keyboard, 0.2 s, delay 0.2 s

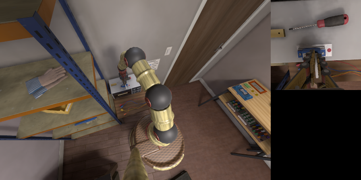R -124 923 606, 0 100 0, 95 0 30, 5. Base. Camera 1002, 0 88 48, 100 0 0

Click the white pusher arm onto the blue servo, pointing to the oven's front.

> f8 s1 z2
